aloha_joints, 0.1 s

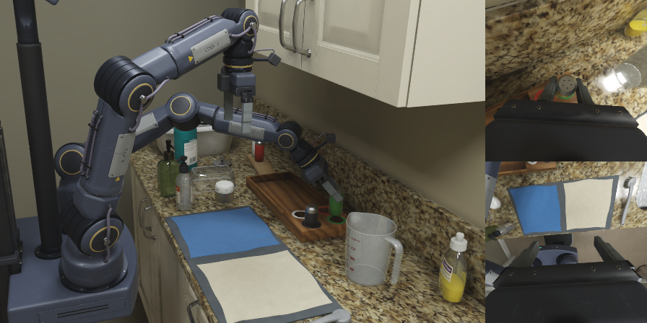R joints -21 14 8 66 -21 109 23, 413 -169 379, 0 0 -100, 0 -100 0, 110. L joints -17 70 22 41 -45 41 9, 749 -104 118, 58 -33 -74, -50 -87 0, 37. Torso joints 544. Base. Camera 3 -1282 717, 34 88 -35, 94 -35 2
[-0.301, 1.229, 0.375, 0.709, -0.778, 0.711, 0.152, 0.33, -0.369, 0.252, 0.131, 1.147, -0.359, 1.898, 0.409, 1.00, 0.544, 0.000, 0.000, 0.000]

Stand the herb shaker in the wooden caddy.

[-0.307, 1.241, 0.367, 0.708, -0.782, 0.698, 0.164, 0.01, -0.369, 0.252, 0.131, 1.147, -0.358, 1.897, 0.409, 1.00, 0.544, 0.000, 0.000, 0.000]
